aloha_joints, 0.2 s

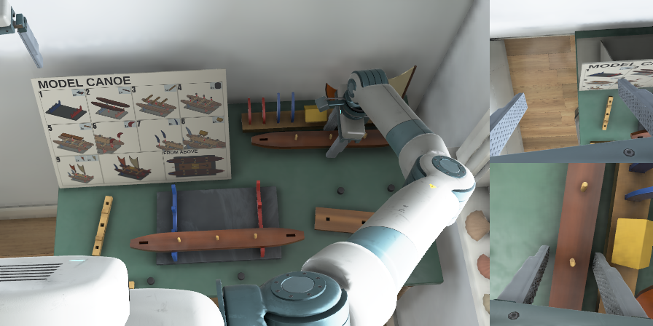R joints 42 47 -63 58 79 -63 -79, 606 -471 25, 2 17 -98, 99 -12 0, 62. L joints 74 30 -67 78 73 -101 44, 711 217 359, 0 0 -100, 0 -100 0, 128. Torso joints 901. Base. Camera -23 -158 1362, 41 -6 -91, -15 -99 0
[1.297, 0.520, -1.173, 1.368, 1.280, -1.767, 0.770, 1.00, 0.739, 0.814, -1.099, 1.017, 1.377, -1.097, -1.381, 0.48, 0.901, 0.000, 0.000, 0.000]

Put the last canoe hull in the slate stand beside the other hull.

[1.297, 0.520, -1.173, 1.367, 1.280, -1.767, 0.770, 1.00, 0.739, 0.815, -1.100, 1.020, 1.374, -1.097, -1.377, 0.48, 0.901, 0.000, 0.000, 0.000]
